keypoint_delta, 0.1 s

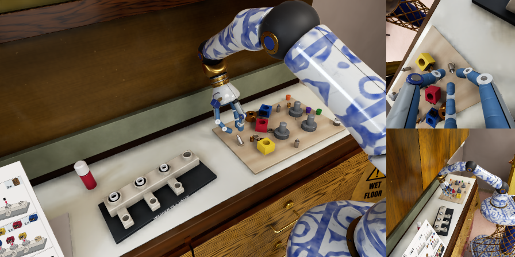R 94 492 617, 27 91 -33, -58 43 70, 25, tips 0 -20 147, 18 11 147, -18 10 146. Base. Camera 562, -6 62 78, 100 9 0

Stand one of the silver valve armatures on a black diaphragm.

R501509497503498498498501504t500500500i500500500m499501500 B500500500
